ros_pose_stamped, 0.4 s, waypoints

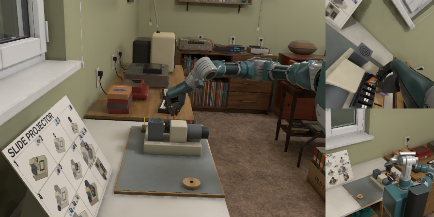R 593 -233 140, 5 -14 -99, 100 3 4, 0, tips 14 41 124, 24 53 125, 6 55 126, -10 43 56, -22 42 51. Camera 460 1011 555, 14 -94 -31, -99 -16 4
pose: {position: {x: 0.5926, y: -0.2328, z: 0.1402}, orientation: {x: 0.694, y: 0.716, z: -0.034, w: 0.067}}
gripper: {position: 0.0000}
thumb: {thumb_x: 0.0136, thumb_y: 0.0410, thumb_z: 0.1243}
index: {index_x: 0.0239, index_y: 0.0526, index_z: 0.1255}
middle: {middle_x: 0.0058, middle_y: 0.0550, middle_z: 0.1257}
ring: {ring_x: -0.0099, ring_y: 0.0427, ring_z: 0.0555}
little: {little_x: -0.0219, little_y: 0.0416, little_z: 0.0509}

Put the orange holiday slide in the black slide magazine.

pose: {position: {x: 0.5983, y: -0.2322, z: 0.1396}, orientation: {x: 0.694, y: 0.716, z: -0.035, w: 0.068}}
thumb: {thumb_x: 0.0164, thumb_y: 0.0590, thumb_z: 0.1173}
index: {index_x: 0.0212, index_y: 0.0434, index_z: 0.1218}
middle: {middle_x: 0.0054, middle_y: 0.0461, middle_z: 0.1216}
ring: {ring_x: -0.0100, ring_y: 0.0430, ring_z: 0.0552}
little: {little_x: -0.0209, little_y: 0.0402, little_z: 0.0520}
